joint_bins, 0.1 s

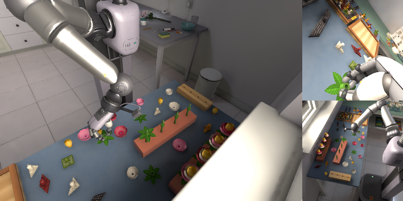R joints 141 47 14 115 -96 -77 145, 420 -339 89, 1 1 -100, -6 -100 -1, 8, tips 12 25 105, 20 46 106, 5 46 105, -8 34 53. Torso joints 704. Base. Camera 723 -423 549, -51 50 -70, 66 75 6

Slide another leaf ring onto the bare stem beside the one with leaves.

131 125 133 130 128 128 121 0 128 128 128 128 128 128 128 128 128 128 128 128 128 128 128 128
